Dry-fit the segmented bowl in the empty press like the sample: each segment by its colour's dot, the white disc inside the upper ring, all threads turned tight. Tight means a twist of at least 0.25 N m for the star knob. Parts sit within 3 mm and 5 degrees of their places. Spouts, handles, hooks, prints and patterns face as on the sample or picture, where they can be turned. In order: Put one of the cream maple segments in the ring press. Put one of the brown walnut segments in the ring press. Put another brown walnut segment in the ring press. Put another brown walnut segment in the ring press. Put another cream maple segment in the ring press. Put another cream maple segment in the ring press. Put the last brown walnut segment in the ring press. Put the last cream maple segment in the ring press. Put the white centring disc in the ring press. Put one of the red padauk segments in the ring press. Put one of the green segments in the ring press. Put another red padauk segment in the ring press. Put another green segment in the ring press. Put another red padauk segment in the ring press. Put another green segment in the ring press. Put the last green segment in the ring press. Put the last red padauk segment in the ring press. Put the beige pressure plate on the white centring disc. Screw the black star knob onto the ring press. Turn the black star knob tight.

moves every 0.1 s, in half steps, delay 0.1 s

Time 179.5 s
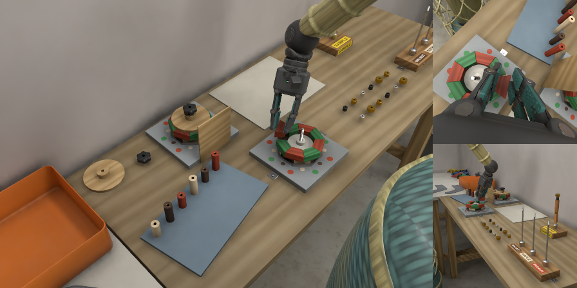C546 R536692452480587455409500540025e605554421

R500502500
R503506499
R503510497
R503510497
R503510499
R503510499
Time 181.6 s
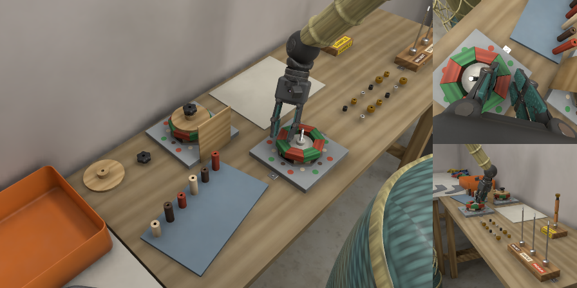C546 R538699451480587454409500540032e605557424

hold
hold
R500482500
R500458500e515478485
R499428497
R501406498
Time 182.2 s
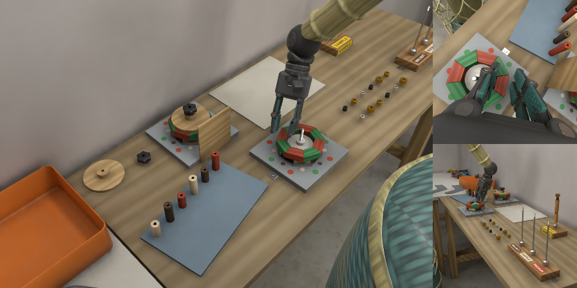C546 R538693451480587455409500540032e606555423

R500394500
R498400499
R498418499
R500440500
R499462502
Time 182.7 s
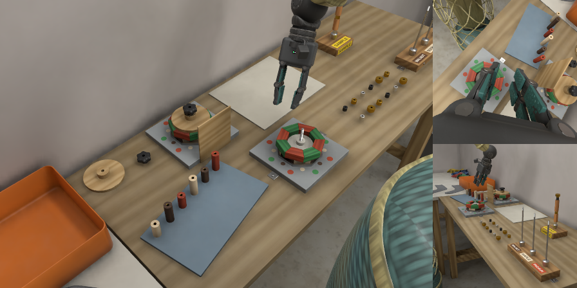C546 R538668451480587455409499540032e611541411

R500480500
R500492500
hold
hold
hold
B500500504
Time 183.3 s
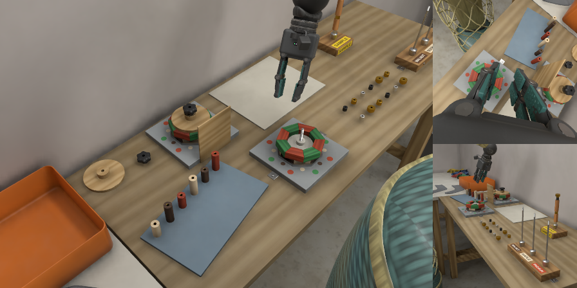C546 R538664451480587455408500540032e612539408

B500500516
B500500532
R494500500 B500500547
B500500559
R496500498 B500500566
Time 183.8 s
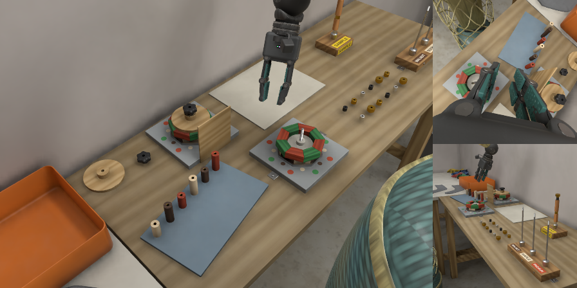C546 R525664447483587453405500532032e602539411

B500500569
R498500499 B500500567
B500500559
B500500547
R504498500 B500500532
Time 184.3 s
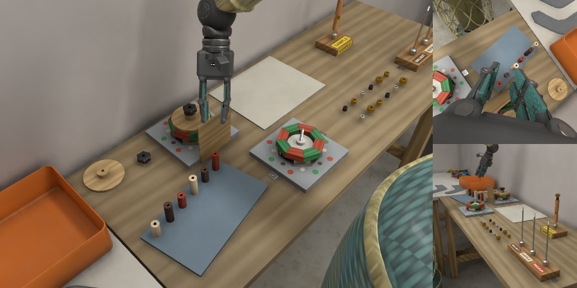C546 R489665430496587450400500508032e573539414

B500500515
R506500502
hold
R500500500
hold
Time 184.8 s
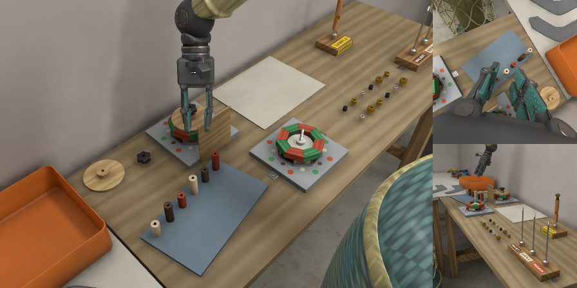C546 R482665425499587450400500503032e567539414

hold
hold
R487500501502496501500
R469502502504490500500
R444514504511480500500
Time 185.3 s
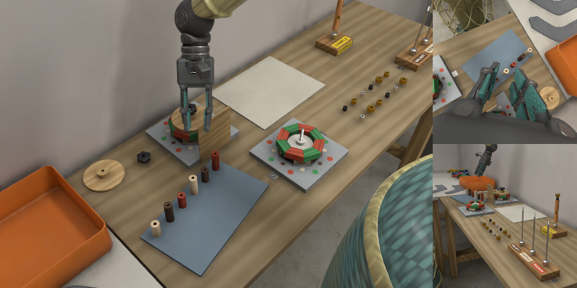C546 R481665425499587451400499502032e566539413

R425528507515470500500
R417538506517466501500
R417540506518466503500
R422540506517466505500
R422540506517464507500
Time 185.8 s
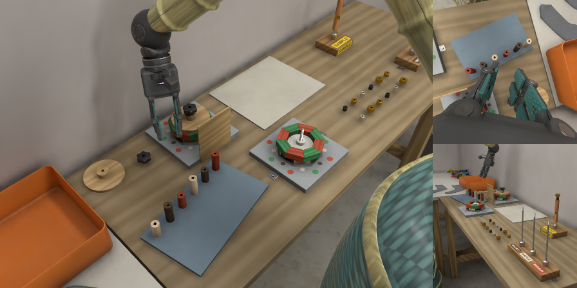C546 R462672427509593463403500476032e546548409

R420542505518464508500
R420544505518464510500e442548488
R422544504516464509500e458556513
R425544507515466511500e463556517
R424546509514466513500e469560522
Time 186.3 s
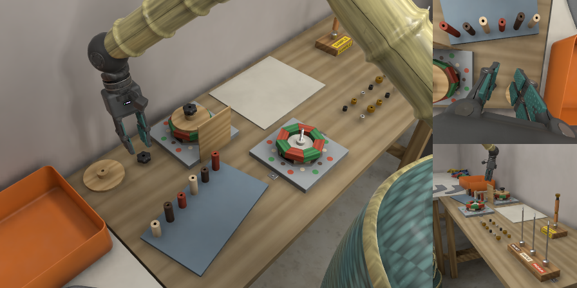C546 R441683428513597481416501446032e529562407

R423546507513464514500e468558515
R426546506513464514500e467558510
R428546506513466514500e473560517
R439546507512472514500e478556517
R449542507508478512500
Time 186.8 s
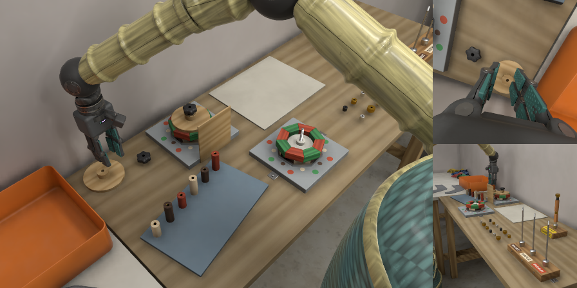C546 R421695430505600496438500422032e520579411

R471532503503486508500
R488520502
R499508502
R502502501502500501500
hold
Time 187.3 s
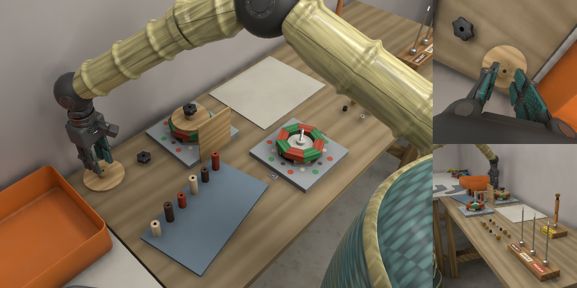C546 R414703432500600499446500416032e517587412

hold
R502508501500500500511
R504516500e505514515
R504520500e508520523
R504520502e505518519
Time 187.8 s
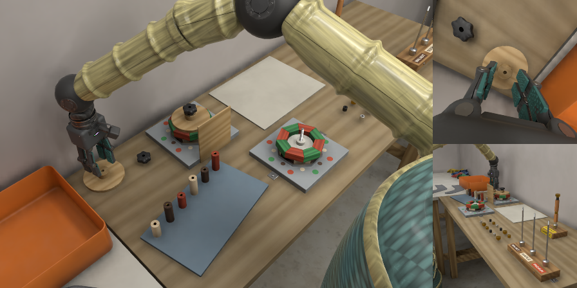C546 R415704431500600500447500415043e517588413

R502520501
R501522498
R501522498
R500518500
R500510500
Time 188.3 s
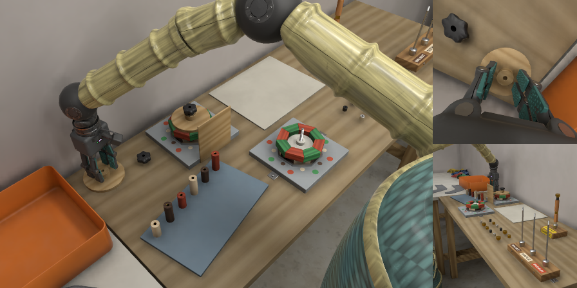C546 R415710432500600500447500415043e517592416

hold
hold
R500500500500500500479
hold
hold
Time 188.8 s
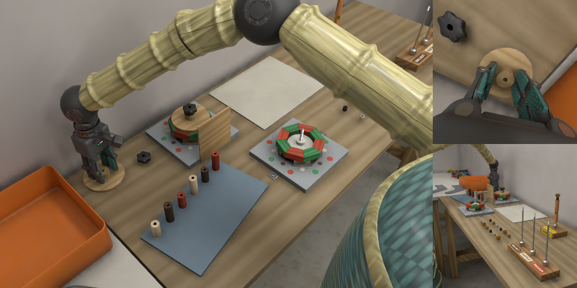C546 R415712432500600500447500415033e516593416

hold
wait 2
R505480498500498500500
R514460493500494500500
R540444482500484500500
R568442472500474500500e558424516
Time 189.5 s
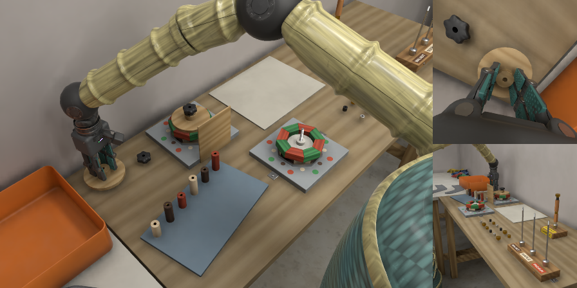C546 R417708431500600500448500414031e518589416

R587446469500468500500
R597454471498466499500
R600460475499464497500
R603466478499464497500
R605470482499464497500e583450529
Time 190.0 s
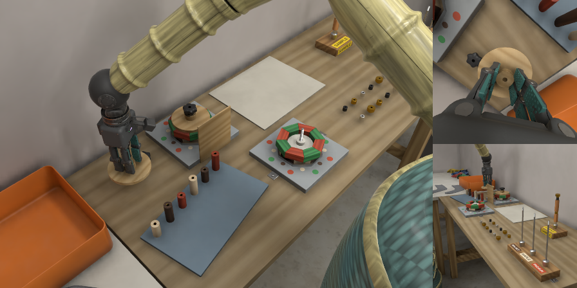C546 R439695424499600501475501403031e536568420

R606472486499464497500
R608476491499464497500
R609476494499466497500
R609478498499466497500e597470532
R609478505499464497500
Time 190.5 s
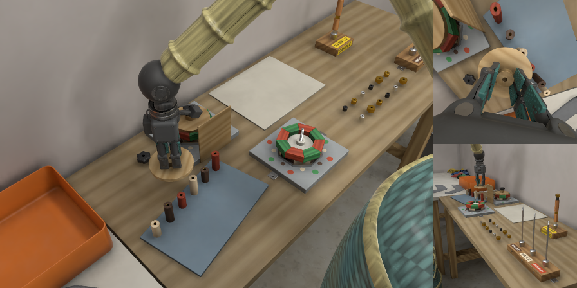C546 R467688420499600501508501400031e560554426

R608480511498464499500
R607482513498464499500
R608482517499464497500e612494528
R608484522499466497500e616500529
R606486527501466498500e617506526
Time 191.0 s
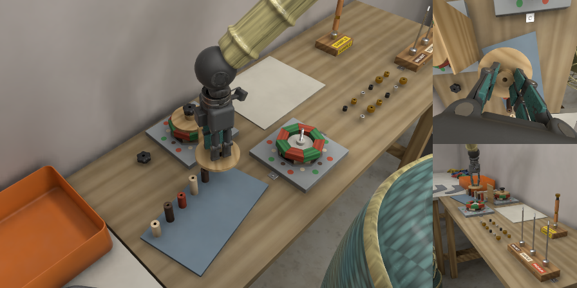C546 R496682423499600500540500408031e588549434

R606486532501464498500
R604488535499464497500
R604488542499464497500e627522517
R602492547501466498500e627530512
R600494551501466498500e627536508
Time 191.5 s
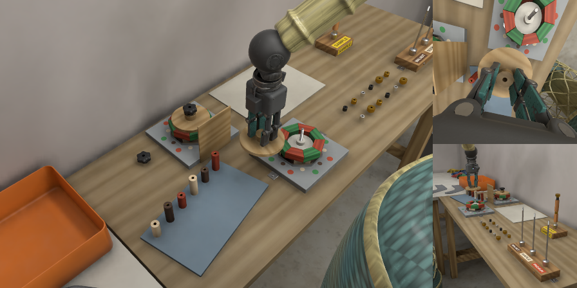C546 R524679432499600500567500426031e621552440

R597498554501466498500e620540503
R588502554501466498500e610542501
R571512547501474498500e582540502
R549520538501486498500e549530501
R524520521501494498500e520518504
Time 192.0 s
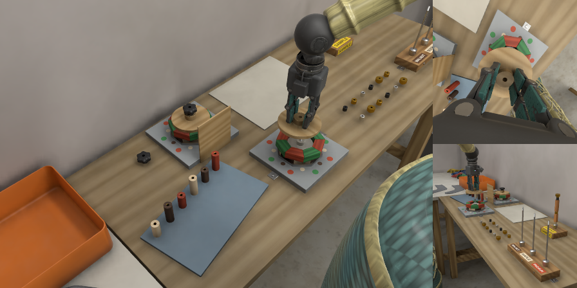C546 R548680445499600500586501449031e652563441

R508514508
R499508502
hold
R500500500
hold
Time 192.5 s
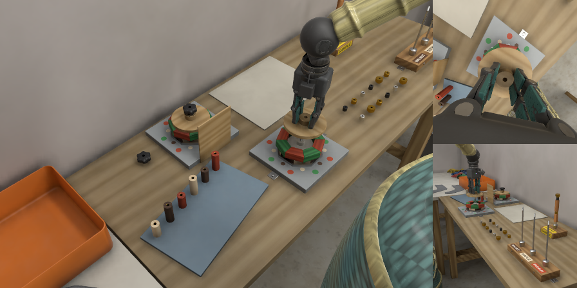C546 R551683448500600500587500452031e654566442

hold
R498502499
R496508498
R497510497
R497508497
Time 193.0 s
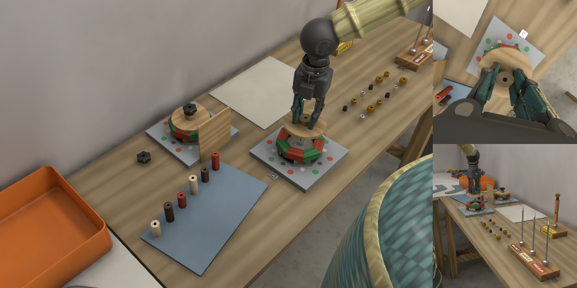C546 R551684448500600500587500451031e654566443

R496508498
R496508498
R496510498
R498508499
R500508500
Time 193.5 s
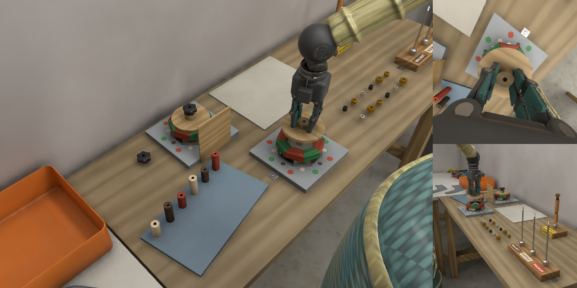C546 R550687448500600500587500452031e652566444

R500508500
R500506500
hold
hold
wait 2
R499512497
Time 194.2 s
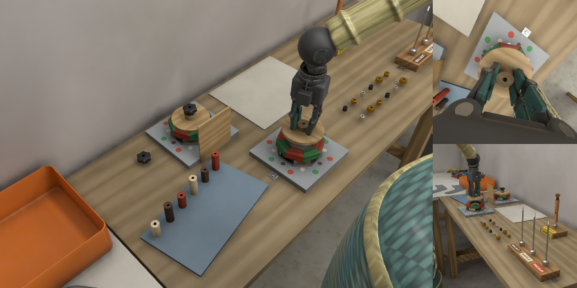C546 R550688448500600500587500452031e651567444

R499526497
R500532500e488514512
R500530500e490516513
R500522500e492512509
R500516500
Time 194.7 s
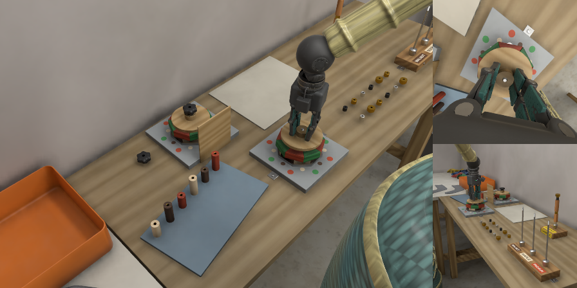C546 R550695448500600500587500451031e649569447

R498508499
R499504497
hold
R501504498
hold
hold
R500500500
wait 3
R498500499500500500516
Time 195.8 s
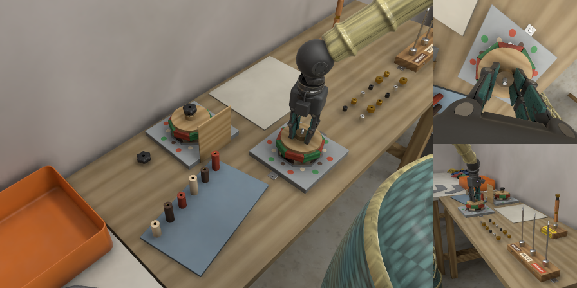C546 R550697448500600500587500451031e648570447

hold
hold
hold
hold
hold
R501482498
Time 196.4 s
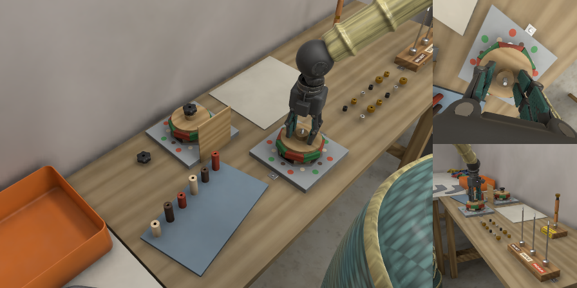C546 R550697448499600500587500451047e648570447

R496462498501496498500
R475442498501486498500
R451436499500476500500e478484495
R427442497500468500500e459486504
R416456497500462500500
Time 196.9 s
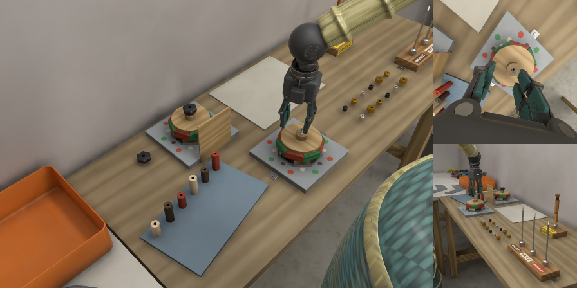C546 R543684448500600500593500463047e647566445

R409468499500462500500
R407474500500462500500
R406480497500462500500e421506517
R406484497499462502500
R405488499499462502500
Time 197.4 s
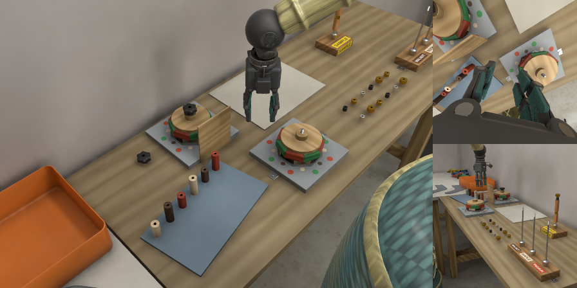C546 R519676447501600500600499498047e626564448

R403490498499462502500
R404494496500462500500e417520513
R404498496500462500500e418524513
R403500498499462502500e418526509
R403502498501462503500e417526506
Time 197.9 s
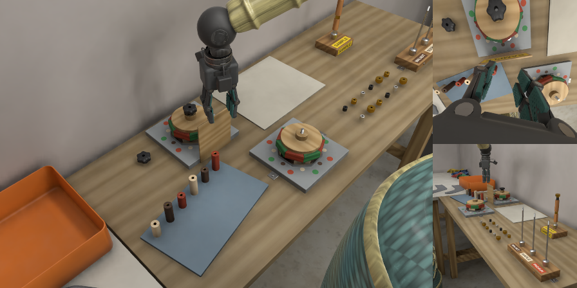C546 R493674447501600500594499533047e604568451

R404508496501462503500e418530504
R406512497502464501500e417534502
R407518500500464500500
R407522500499462502500
R412530498501462503500
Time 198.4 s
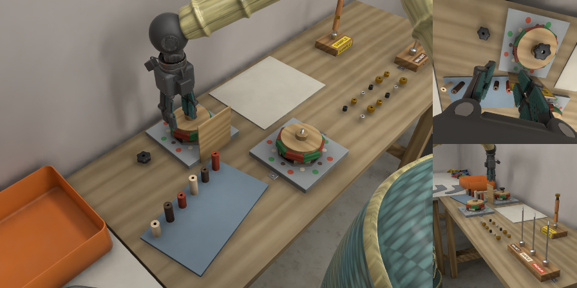C546 R467677446501600499577500564047e580577452

R415538497501462503500
R420550499502462501500e425558497
R430562501502464501500e434564498
R444576500501462503500e444566500
R459582500501464503500e456562501
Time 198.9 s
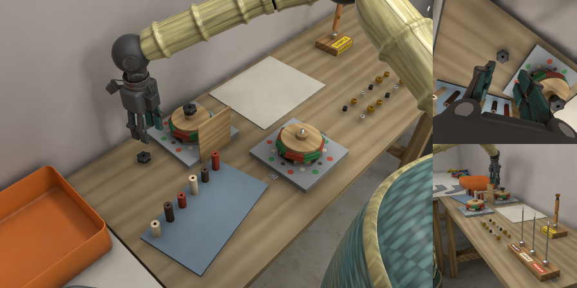C546 R446690446501600500550500587047e559591450

R476576501502472501500e471554503
R490564502502482501500
R500542500501490503500
R502522501
R502508501500500500500
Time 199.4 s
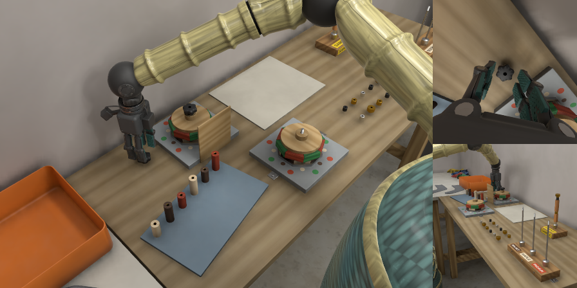C546 R441706446500600500532500595047e552604451

hold
hold
hold
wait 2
R500502500
R500506500
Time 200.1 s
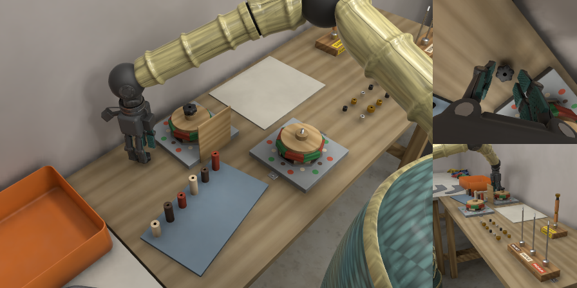C546 R441707446500600500532500595047e552605451

R500510500
R500512500
R500510500
R500510500
R500510500
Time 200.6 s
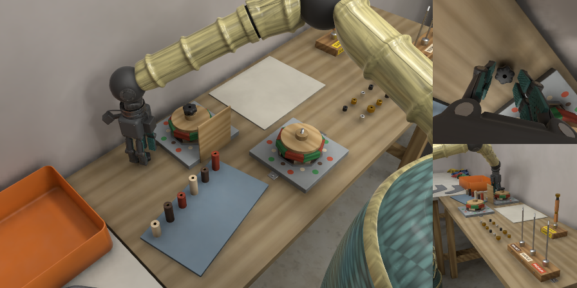C546 R441710446500600500532500595047e551606451

R500510500
R500510500
R500510500
R498508499
hold
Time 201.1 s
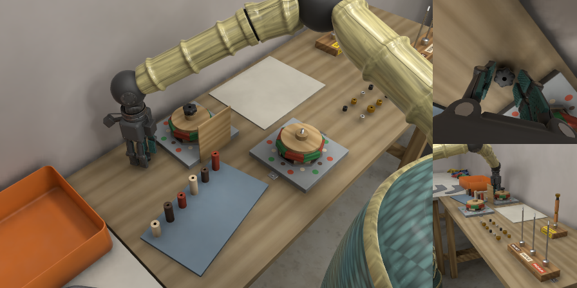C546 R441713446500600500533500595047e550607451

hold
hold
R501500498500500500480
hold
hold
hold
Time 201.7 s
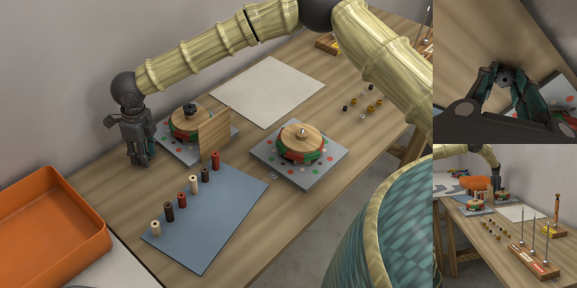C546 R441713446500600500532500595036e550607451

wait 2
R502478501
R502452501e514478502
R509420499e523460501
R518400499e532446501
R530392500e545436502
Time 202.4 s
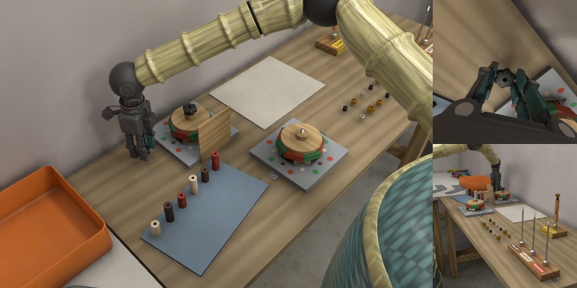C546 R442704446500600500533500595036e553603451

R548398501e557436504
R565410499e574442510
R584422503
R597440502
R606458501499498497500
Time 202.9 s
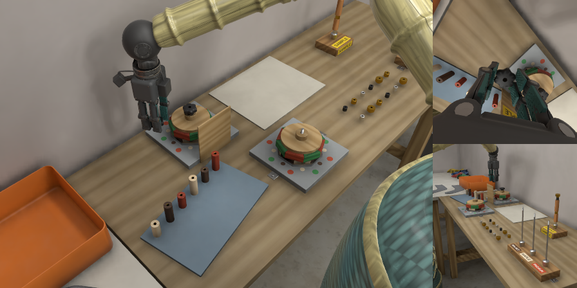C546 R457678446499600500532500595036e571586453

R610474501e609474515
R614484503e612486517
R617494501e612490513
R617502501e612494508
R617508501e612500506
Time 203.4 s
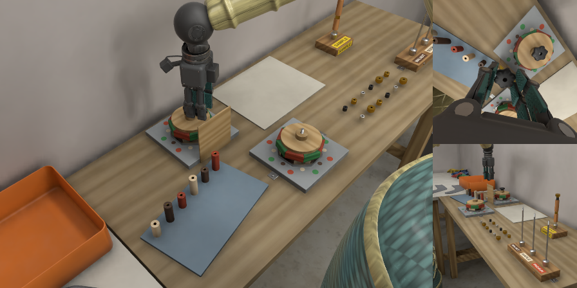C546 R486671447499600500531500595036e599579457

R617512501498498499500e610508503
R615518501e611510499
R615522501e611516495
R614522503e610522492
R617528501e613530489
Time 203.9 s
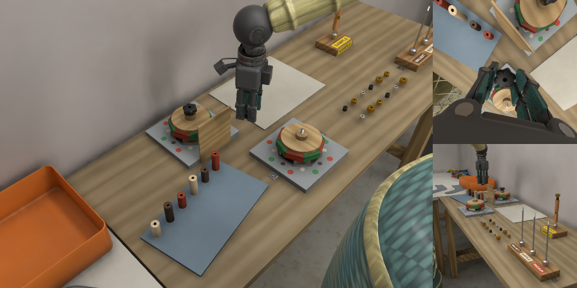C546 R516674447499600500531500595036e630580457

R615530501501498498500e611532484
R608532500e604536481
R591532500e590536482
R567528500e567532485
R537524500
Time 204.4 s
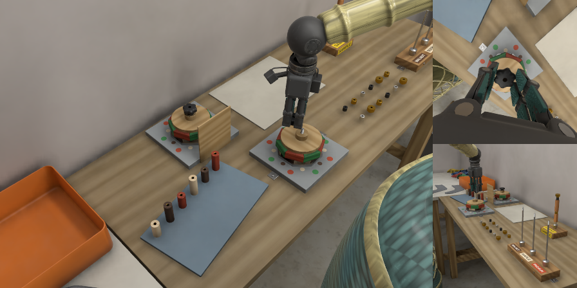C546 R545682447499600500530500595036e660589453

R513518499
hold
R498504499
R500500500
hold
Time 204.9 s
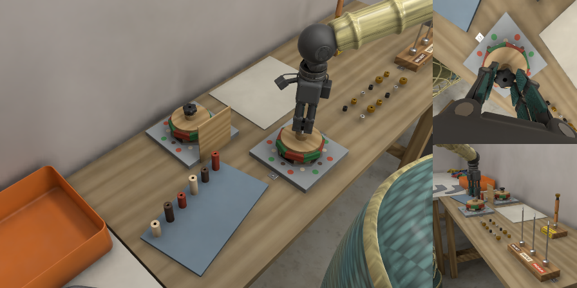C546 R550686447500600500530500595036e664592452

hold
hold
hold
R498498499
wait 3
R498502499
R500504500
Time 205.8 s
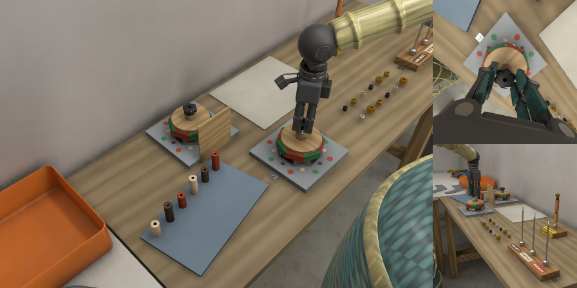C546 R550686448500600500530500595036e664592452

R500506500
R500508500
R500508500
R500508500
R498508499
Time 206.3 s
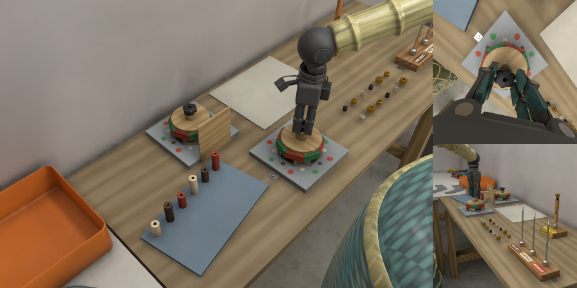C546 R550688448500600500530500595036e663593453

R498508499
R498508499
R498508499
R498500499
hold
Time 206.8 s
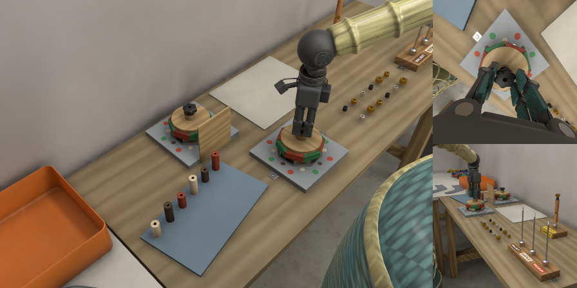C546 R550690448500600500530500595036e663593453

hold
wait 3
R498500499500504500500
R496500498500528500500
R496500498500556500500
R496500498500580500500e496490498
